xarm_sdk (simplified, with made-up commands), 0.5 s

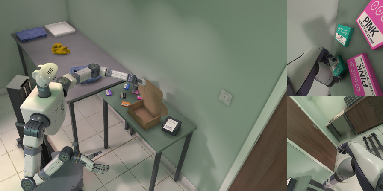R 502 -280 961, 77 58 -28, 60 -80 -2, 96, tips 15 -12 123, 21 106 124, 4 106 125, -13 107 122, -28 104 102. L 609 671 813, -14 55 -82, -97 -26 0, 28, tips 14 -16 124, 15 -75 125, 6 -44 72, -10 -40 64, -21 -39 58. Base. Camera 746 -1158 2242, -4 77 -64, 99 13 9
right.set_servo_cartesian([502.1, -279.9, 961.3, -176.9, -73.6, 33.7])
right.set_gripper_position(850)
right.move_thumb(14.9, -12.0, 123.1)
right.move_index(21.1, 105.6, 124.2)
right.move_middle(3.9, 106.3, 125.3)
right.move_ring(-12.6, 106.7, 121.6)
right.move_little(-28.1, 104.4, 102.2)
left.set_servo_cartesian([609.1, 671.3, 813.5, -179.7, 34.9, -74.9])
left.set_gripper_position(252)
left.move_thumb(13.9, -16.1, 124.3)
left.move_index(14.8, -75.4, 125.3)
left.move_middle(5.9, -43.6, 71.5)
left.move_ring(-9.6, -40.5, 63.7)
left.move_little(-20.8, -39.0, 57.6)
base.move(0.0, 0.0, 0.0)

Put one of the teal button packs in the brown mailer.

right.set_servo_cartesian([502.4, -279.5, 961.2, -176.9, -73.6, 33.7])
left.set_servo_cartesian([607.1, 669.7, 844.8, -180.2, 34.5, -76.8])
left.set_gripper_position(113)
left.move_thumb(14.8, -22.2, 123.2)
left.move_index(15.8, -69.1, 124.0)
left.move_middle(5.9, -43.7, 66.6)
left.move_ring(-9.5, -40.4, 58.9)
left.move_little(-20.8, -40.1, 54.0)
